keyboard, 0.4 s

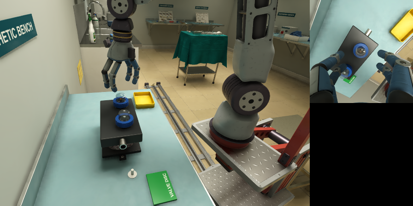R -108 263 582, -6 100 1, 61 3 79, 80, tips 18 -49 147, 18 47 147, -18 47 147, -18 -47 147. Base. Camera 490, 3 51 86, 100 -6 0

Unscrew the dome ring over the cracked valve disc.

> d1 f4 s7 e1 l2 x5 thumb 0 1 -1 index 0 0 -1 middle 0 0 -1 ring 0 0 -1
